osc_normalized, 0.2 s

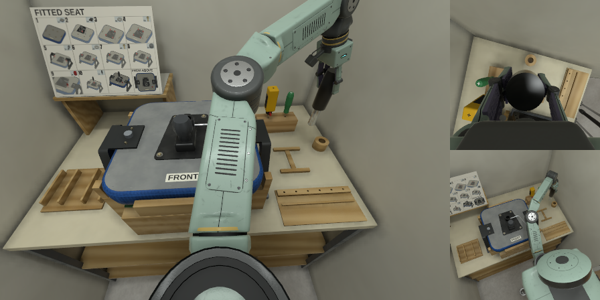R 802 -404 1022, 9 -35 -93, -97 -25 0, 48. Base. Head -4 47. Camera 236 -6 1328, 68 -5 -73, -7 -100 0

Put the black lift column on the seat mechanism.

[0.002, 0.262, 0.146, 0.008, -0.003, 0.059, 0.35, 0.000, 0.000, 0.000, 0.000, 0.000]
